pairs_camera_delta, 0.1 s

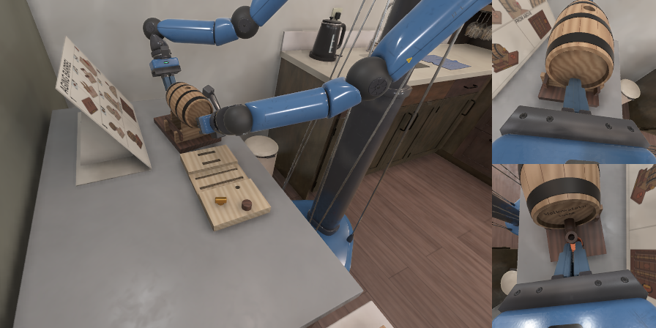R -271 -258 929, 22 95 24, -80 32 -51, 8. L -143 -131 806, -56 -10 82, 80 -32 51, 0. Base. Camera 515, 9 -77 -63

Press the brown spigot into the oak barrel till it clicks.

R: position x=+8 y=+11 z=-4 rotation rx=-0.4 ry=+0.1 rz=-0.5 grip=+1 | L: position x=-7 y=-11 z=+7 rotation rx=+0.1 ry=+0.0 rz=+0.3 grip=+1 | base forward=+0 left=+0 turn_left=+0.0
